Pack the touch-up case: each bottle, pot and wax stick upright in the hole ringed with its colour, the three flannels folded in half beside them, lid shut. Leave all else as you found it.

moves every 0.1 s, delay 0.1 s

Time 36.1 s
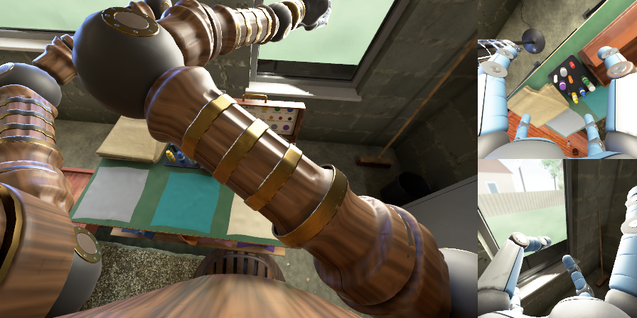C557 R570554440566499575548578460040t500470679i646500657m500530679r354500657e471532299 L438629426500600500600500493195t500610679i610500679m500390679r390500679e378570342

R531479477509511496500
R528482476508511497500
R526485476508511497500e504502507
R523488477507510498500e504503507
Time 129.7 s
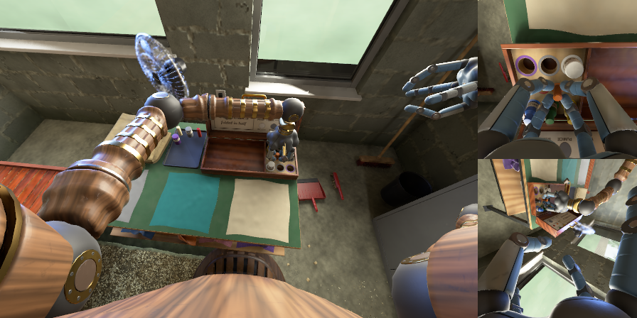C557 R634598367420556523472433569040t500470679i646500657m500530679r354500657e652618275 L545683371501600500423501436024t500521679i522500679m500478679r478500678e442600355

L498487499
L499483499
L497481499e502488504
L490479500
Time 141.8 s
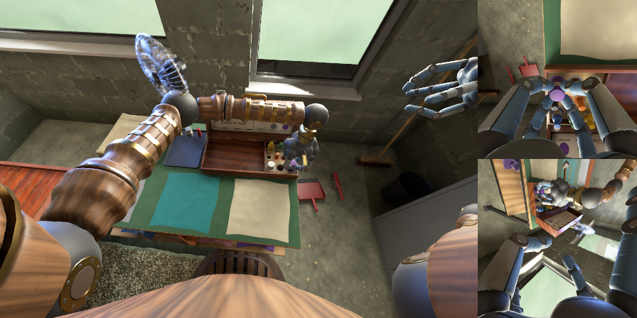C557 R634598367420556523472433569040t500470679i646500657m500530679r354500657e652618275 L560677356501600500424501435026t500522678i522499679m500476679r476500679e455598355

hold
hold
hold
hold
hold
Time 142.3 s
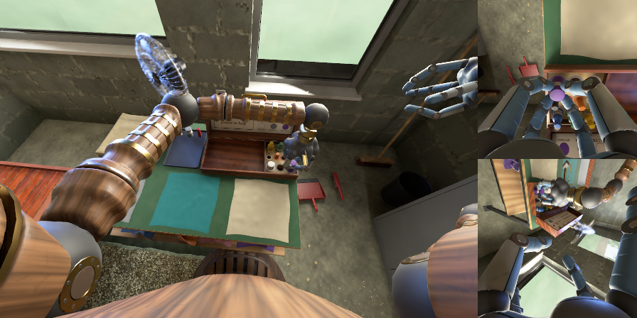C557 R634597367420556523472433569040t500470679i646500657m500530679r354500657e652617275 L560677356501600500424500435026t500522679i522500679m500476679r476500679e455597355

L499500500
L498500501
L498501500
L499503500
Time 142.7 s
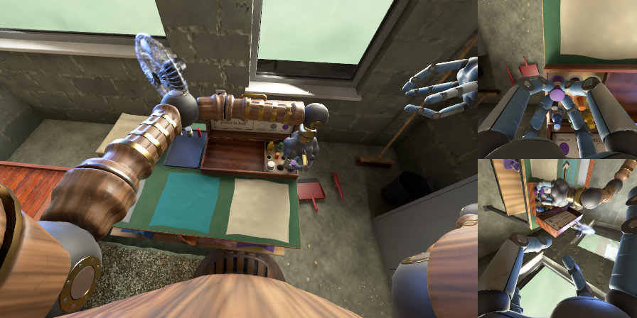C557 R634598367420556523472433569040t500470679i646500657m500530679r354500657e651617275 L559677356501600500424500435026t500522679i522500679m500476679r476500679e454598355

L499504499
L499504499
L499504499
L499504498
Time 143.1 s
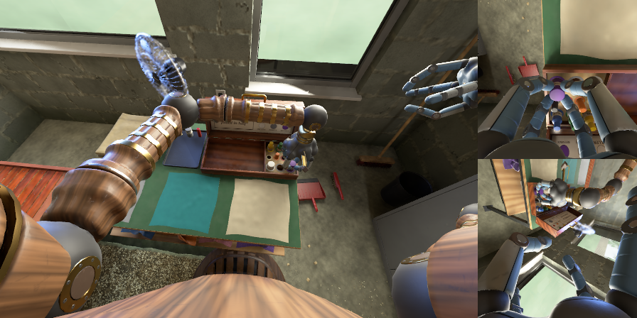C557 R634598367420556523472433569040t500470679i646500657m500530679r354500657e651617275 L559679356501600500424500435026t500522679i522500679m500476679r476500679e454599354

L499504498
L499504499
L499504499
L499504499
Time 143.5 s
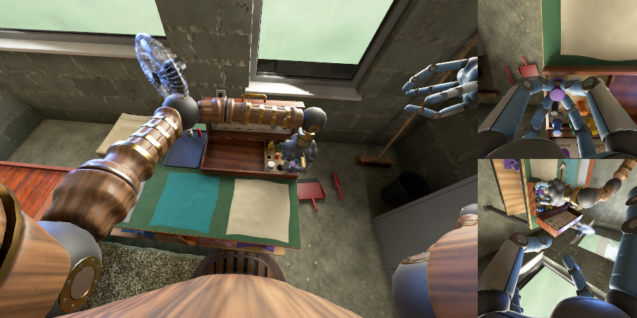C557 R634598367420556523472433569040t500470679i646500657m500530679r354500657e652617275 L559681356501600500424500435026t500522679i522500679m500476679r476500679e455600354

L498504499
L498504499
L499502499
hold
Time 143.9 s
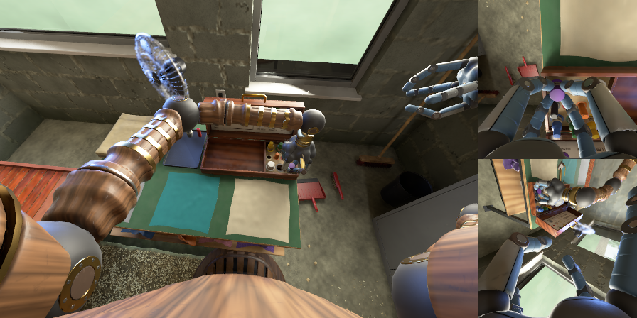C557 R634597367420556523472433569040t500470679i646500657m500530679r354500657e652618275 L559683356501600500424500435026t500522679i522500679m500476679r476500679e455601354

L499499499
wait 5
Lt500495498i493500497m500507497r506500498
Lt500499500i499500500m500501500r501500500
Lt500501500i501500500m500499500r499500500
L499500499t500502500i502500500m500498500r499500500
Lt500502499i502500499m500498499r498500499
Lt500503499i503500499m500497499r497500499
Lt500504500i504500500m500495500r495500500
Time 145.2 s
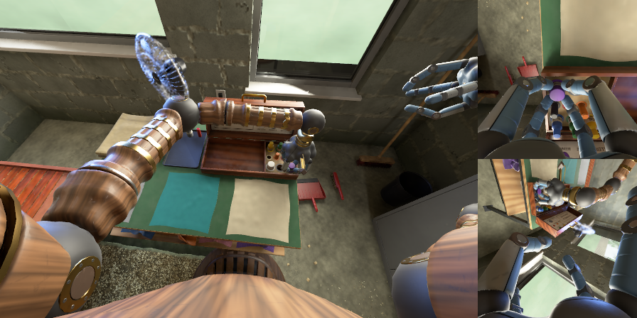C557 R634598367420556523472433569040t500470679i646500657m500530679r354500657e652617275 L559683356501600500424500435031t500525679i525500679m500474679r474500679e455601354

Lt500503500m500496500r497500500
Lm500497501r499500500
hold
Lm501498501
Li502500500
hold
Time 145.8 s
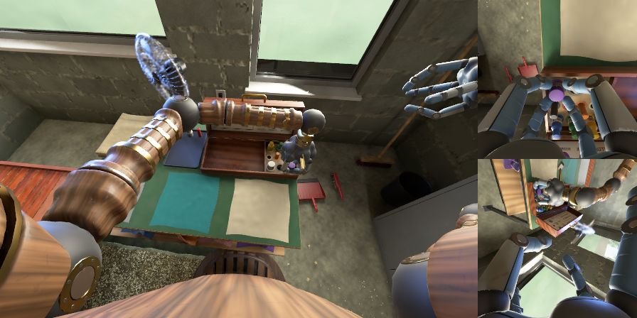C557 R634598367420556523472433569040t500470679i646500657m500530679r354500657e652617275 L559683356501600500424500435037t500528678i527500679m500471678r471500678e455601354

Lm501497501
hold
L499497499i500500501
L499492499
L499487499m500499501
L499484499i500500499m500502500
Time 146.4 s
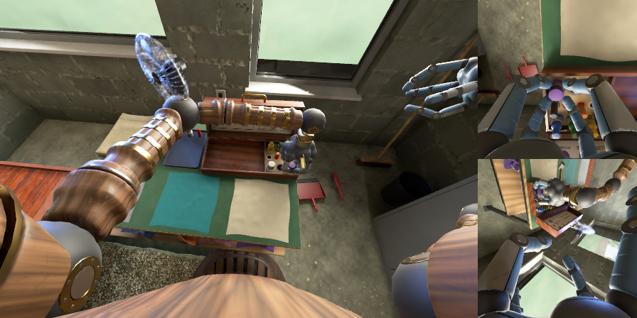C557 R634598367420556523472433569040t500470679i646500657m500530679r354500657e651617275 L559682356501600500424500435040t500528678i529500679m501469679r471500678e455601354

L496482499t500501500
L490480500
L483481500i501500500
L477485500e483492504
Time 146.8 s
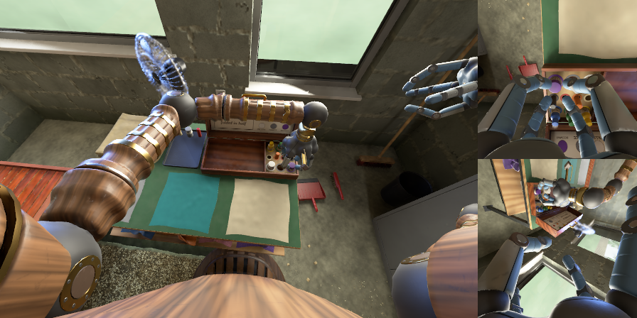C557 R634598367420556523472433569040t500470679i646500657m500530679r354500657e651617275 L557674356501600500424501435039t500529678i529500678m501470679r471500678e452598355

L473491502e480495503
L472496503e478498502
L470500503r499500501e476500501
L468500505
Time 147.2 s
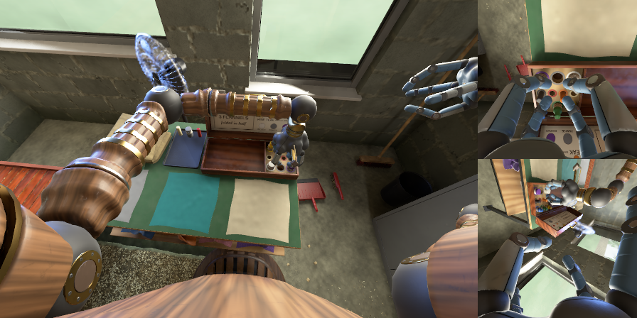C557 R634598367420556523472433569040t500470679i646500657m500530679r354500657e652618275 L547670357501600500424501435039t500529678i529500678m501471679r471500678e441596357

L465500507t500501500
L461500509
L459499510i501500501m499499500e466498496
L458499512e464496495
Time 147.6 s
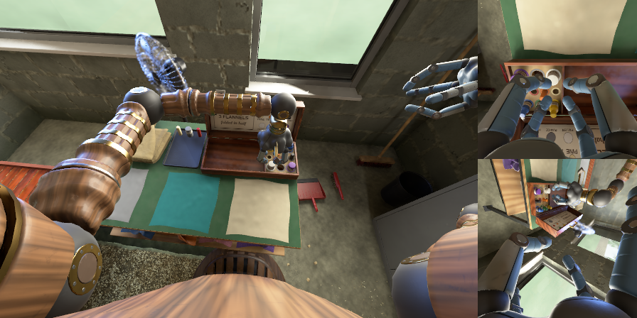C557 R634597367420556523472433569040t500470679i646500657m500530679r354500657e652617275 L532670361501600500424501435039t500530678i529500678m501471679r470500679e426596356

L456500513r500500499e465496494
L455500513m500499500e464497492
L454499514t500501501i501500500r499500500e464497490
L454499514t500501500e465495489
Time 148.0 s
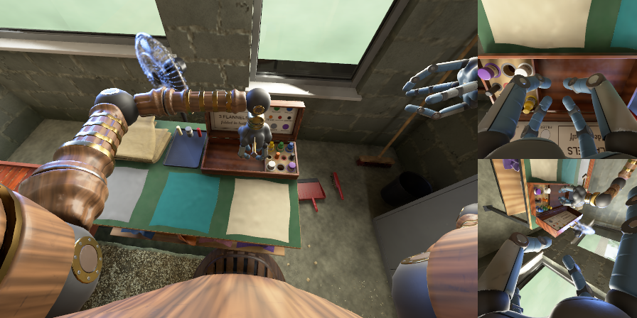C557 R634597367420556523472433569040t500470679i646500657m500530679r354500657e652617275 L513670367501600500424501435041t500530678i530500679m500470679r470500679e408595352

L454500514t500501500
L453500513
L452500512
L450500511e466493483
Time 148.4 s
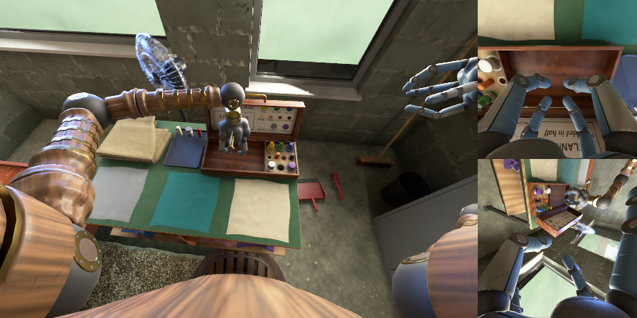C557 R634597367420556523472433569040t500470679i646500657m500530679r354500657e652617275 L492670373501600500424501435042t500531679i531500679m500469679r469500679e391594346

L449500511e467491482
L449499511e468493480
L450499512e471495480
L451500512e474494481
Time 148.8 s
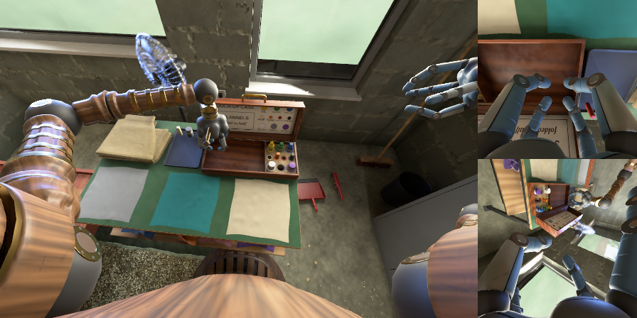C557 R634598367420556523472433569040t500470679i646500657m500530679r354500657e652618275 L470670379501600500424501435042t500531679i531500679m500469679r469500679e374591336

L455500513
L459500513
L463500514
L469500515
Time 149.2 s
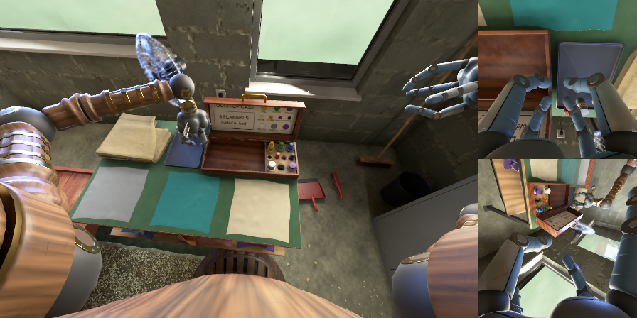C557 R635597368420556523472433569040t500470679i646500657m500530679r354500657e652617275 L451670385501600500424501435042t500531679i531500679m500469679r469500679e363589328

L475500518e496494498
L480499521e501494503
L485499526e507496508
L489500531e512497513
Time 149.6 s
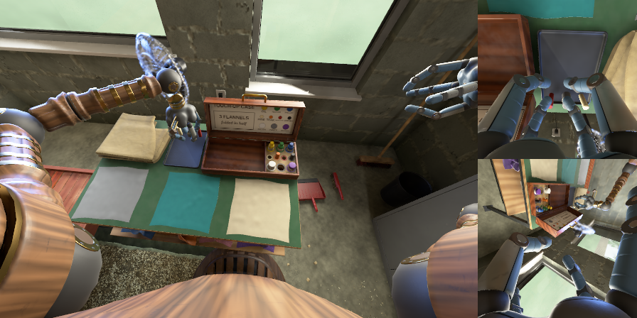C557 R635597368420556523472433569040t500470679i646500657m500530679r354500657e652617275 L439670394501600499424500435042t500531679i531500679m500469679r469500679e361587325

L491501532e514499514
L492504528e514501513
L493509522e513503511
L494516516
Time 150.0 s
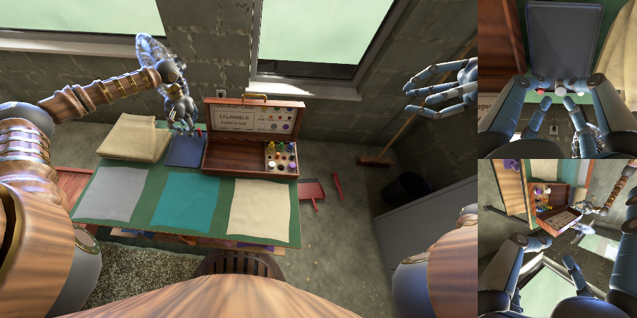C557 R635598367420556523472433569040t500470679i646500657m500530679r354500657e652617275 L435671407501600499424500435042t500531679i531500679m500469679r469500679e366587330

L496519510
L498518504
L499516500
L499514499
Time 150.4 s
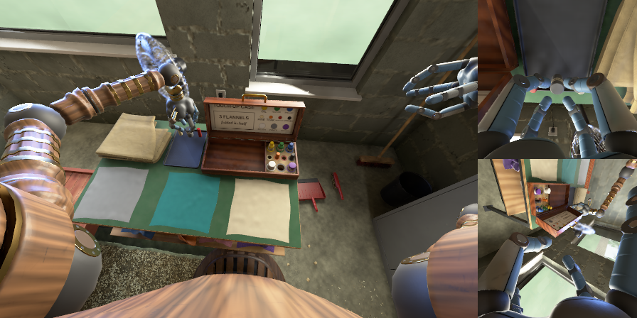C557 R634597367420556523472433569040t500470679i646500657m500530679r354500657e652617275 L434679413501600499424500435042t500531679i531500679m500469679r469500679e369591332

L499510499
hold
hold
hold
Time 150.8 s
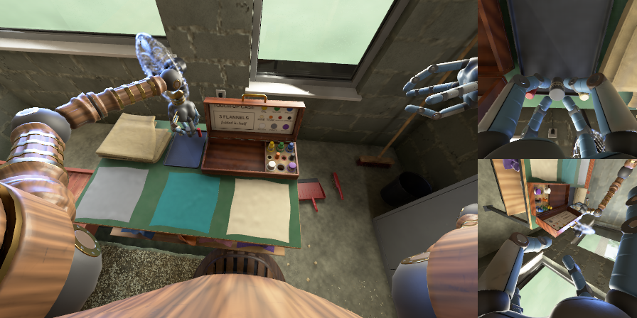C557 R635597367420556523472433569040t500470679i646500657m500530679r354500657e652617275 L434683413501600500424500435042t500531679i531500679m500469679r469500679e370593332

Lt500495501i494500500m500505500r506500500
L499500499t500495501
Lt500495500i494500500m500506500r506500500
Lt500493499i493500499m500506499r506500499
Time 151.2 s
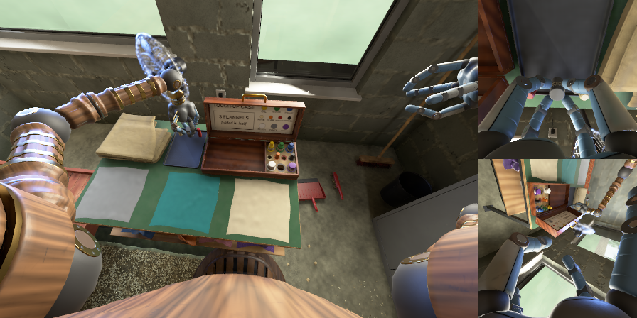C557 R635598367420556523472433569040t500470679i646500657m500530679r354500657e652617275 L434683413501600500424500435034t500527680i527500680m500473679r474500679e370593332

Lt500494499i493500499m500506499r506500499
Lt500494500i498500500m500501500r501500500
Lt500498499i495500498m500505498r505500498
Lt500495497i490501495m500509495r510500495
Lt500493494i486501492m500514492r514500492
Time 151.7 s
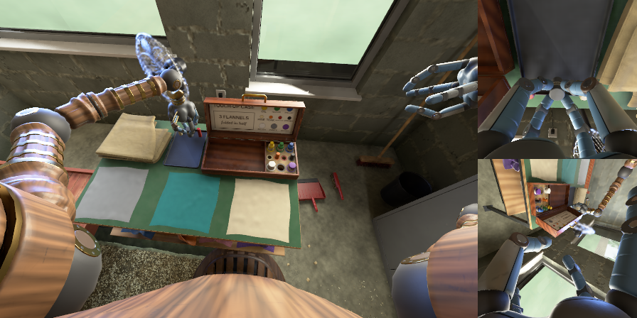C557 R635597367420556523472433569040t500470679i646500657m500530679r354500657e652617275 L434683413501600500424500435028t500523680i524499680m500475680r476500680e370593332

Lt500492495m500513493r513500493
hold
Li488500494m500511495
hold
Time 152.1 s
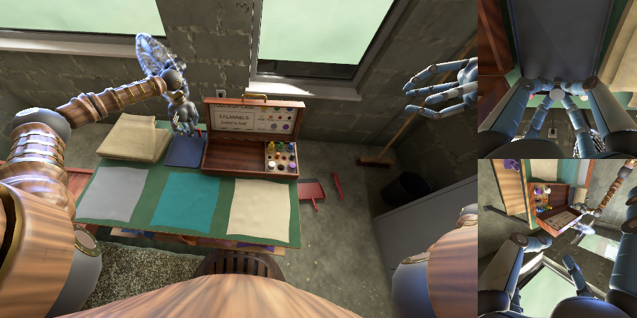C557 R634598367420556523472433569040t500470679i646500657m500530679r354500657e652617275 L434683413501600500424500435026t500523678i523500679m500477678r477500679e370593332

hold
L499493499
L499487499e500491503
L499482499e499488503
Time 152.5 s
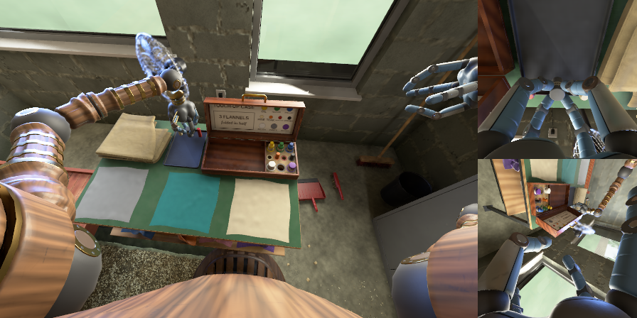C557 R635597367420556523472433569040t500470679i646500657m500530679r354500657e652617275 L434682413501600500424500435026t500523678i523500679m500477678r477500679e370593332

L498479499
L499478499
L499477498
L499476494
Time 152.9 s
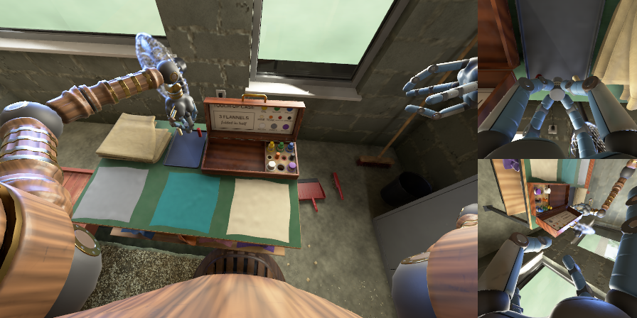C557 R635597367420556523472433569040t500470679i646500657m500530679r354500657e652617275 L434674412501600500424500435026t500523678i523500679m500477678r477500679e368588332

L500476488e494487498
L502483477e490491493
L502491468e487495489
L502497463
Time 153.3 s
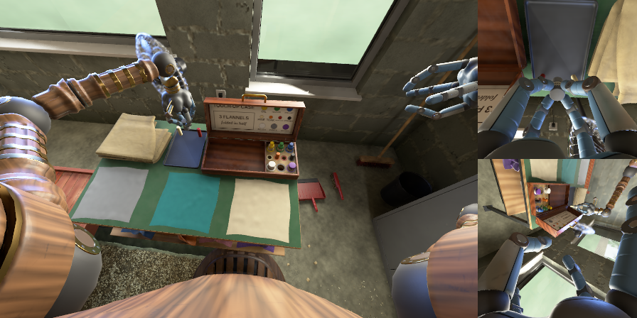C557 R634598367420556523472433569040t500470679i646500657m500530679r354500657e652617275 L434664407500600500424500435026t500523678i523500679m500477678r477500679e364583330

L504499461
L509500464
L514500470
L522500474e504501504
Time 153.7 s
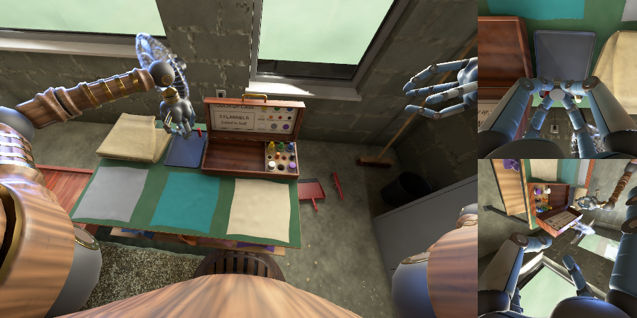C557 R635597367420556523472433569040t500470679i646500657m500530679r354500657e653617275 L437664391501600501424501435026t500523678i523500679m500477678r477500679e358584323

L531500474e509500510
L538499475
L543499476
L547499478
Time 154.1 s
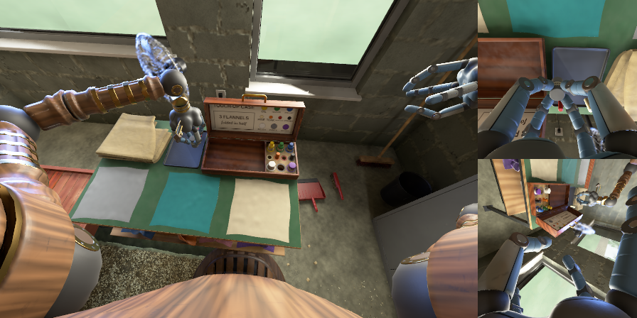C557 R635598368420556523472433569040t500470679i646500657m500530679r354500657e652617275 L450664380500600500424500435026t500523678i523500679m500477678r477500679e361585326

L549500480e531506526
L548500482e535504527
L547499484e535505525
L545499486e536506523
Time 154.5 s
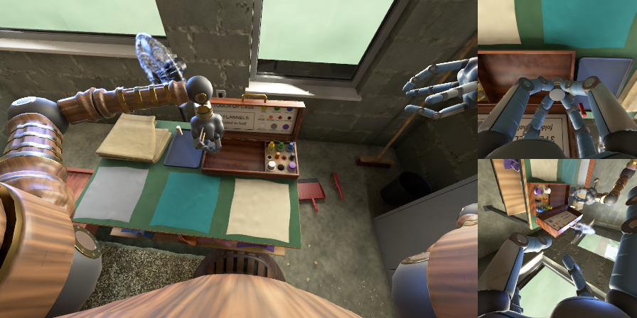C557 R634598368420556523472433569040t500470679i646500657m500530679r354500657e652617275 L472664371500600500424500435026t500523678i523500679m500477678r477500679e373588337

L544499487e538506522
L543499487e540504521
L543499488
L543499490
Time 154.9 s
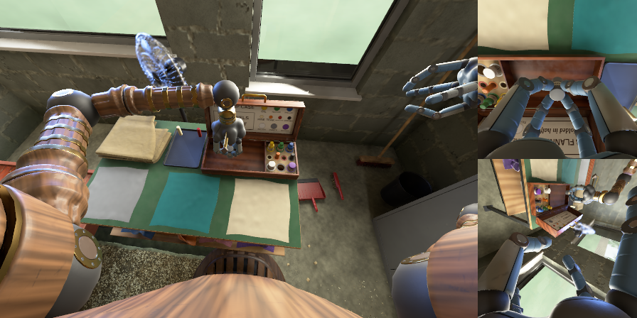C557 R634598367420556523472433569040t500470679i646500657m500530679r354500657e652617275 L492663365500600500424500435026t500523678i523500679m500477678r477500679e390590346

L543500491
L542499492i488499494e541502514
L540499493e541498513
L539499494
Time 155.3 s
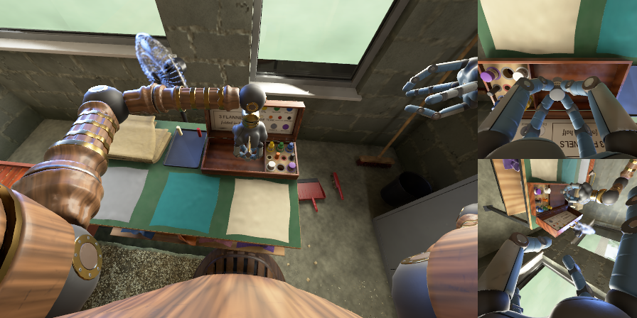C557 R634598367420556523472433569040t500470679i646500657m500530679r354500657e652617275 L512664361500600499424500435026t500523678i523500679m500477678r477500679e407592353

L538499494
L537499495
L535499496
L531499496e534497504
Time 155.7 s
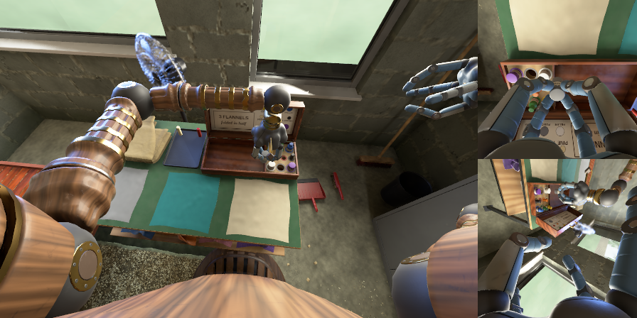C557 R634597367420556523472433569040t500470679i646500657m500530679r354500657e652617275 L529663359500600499424500435026t500523678i523499679m500477678r477500679e425592357

L527499496
L524501496
L521504497
L515510498
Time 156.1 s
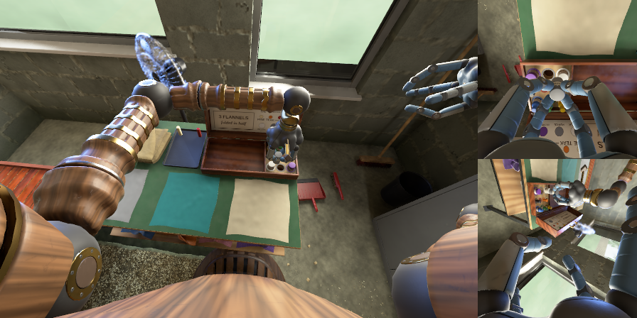C557 R634598367420556523472433569040t500470679i646500657m500530679r354500657e652617275 L543664358500600499424500435026t500523678i523499679m500477678r477500679e438591358

L510514497
L505514498
L501511499
L499506499
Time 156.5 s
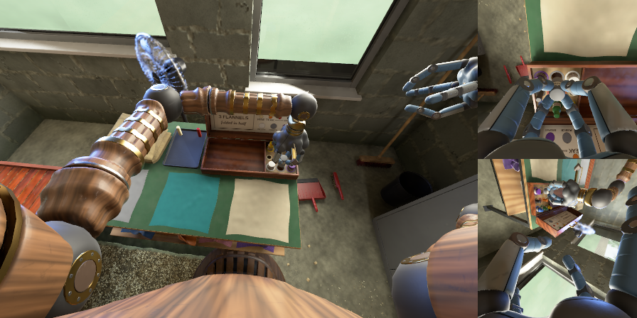C557 R634598367420556523472433569040t500470679i646500657m500530679r354500657e652617275 L548669357500600500424500435026t500523678i523499679m500477678r477500679e443595357

hold
hold
hold
L499501499
L499502499e504499500
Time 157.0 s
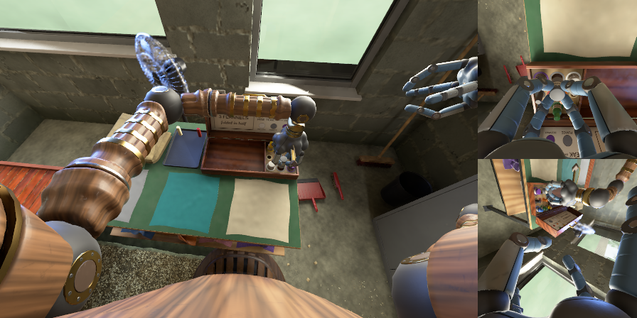C557 R634597367420556523472433569040t500470679i646500657m500530679r354500657e652617275 L548671357501600500424500435026t500523678i523499679m500477678r477500679e443596356

L499503498e504499500
L499503498t500493497i487500494m501511495r512498494e504500500
L499504498
L499503499
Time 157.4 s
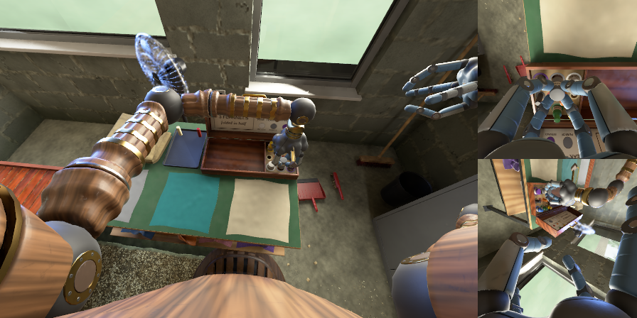C557 R634598367420556523472433569040t500470679i646500657m500530679r354500657e652618275 L548673357501600500424500435026t500523678i523499679m500477679r477500679e443596356

L499504499
L499504499
L499504499
L499504499
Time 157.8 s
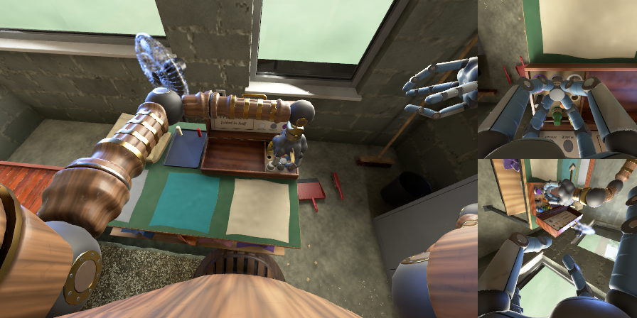C557 R634597367420556523472433569040t500470679i646500657m500530679r354500657e652617275 L548675357501600500424500435026t500523678i523500679m500476679r477499679e443597356

L499505499
L499504499
L499504499
L499505499
